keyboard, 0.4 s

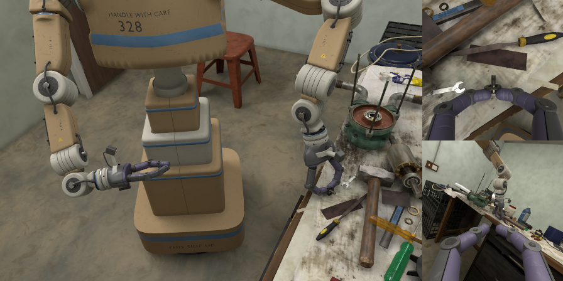R -180 655 613, 99 -9 12, 8 -40 -91, 9, tips 0 -13 146, 0 13 147. L 253 732 563, 24 89 -39, -86 1 -50, 5, tips 0 13 130, 0 -10 130. Camera 738, -6 68 73, 100 8 0

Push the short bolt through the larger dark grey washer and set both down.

L> a1 f3 w1 i2 j1 x5
